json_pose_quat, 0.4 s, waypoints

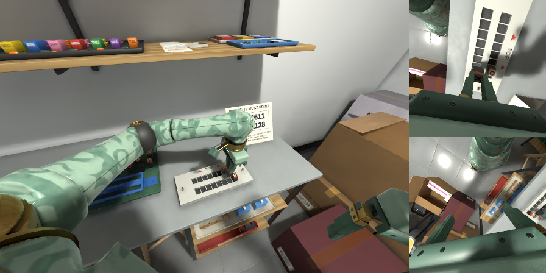R 329 -199 1057, -1 0 -100, 0 100 0, 110. L 498 91 907, 0 0 -100, 72 69 0, 17. Base. Head 26 40. Camera 158 37 1344, 69 33 -64, 43 -90 0
{"right": {"position": [0.329, -0.199, 1.057], "rotation": [0.003, 0.000, -1.000, 0.001], "gripper": 0.110}, "left": {"position": [0.498, 0.091, 0.907], "rotation": [0.001, -0.392, -0.920, -0.001], "gripper": 0.017}, "base": [0.000, 0.000, 0.000], "head": [0.449, 0.700]}

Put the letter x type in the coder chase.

{"right": {"position": [0.328, -0.199, 1.057]}, "left": {"position": [0.499, 0.084, 0.904], "rotation": [0.001, -0.380, -0.925, -0.001], "gripper": 0.000}, "head": [0.448, 0.700]}
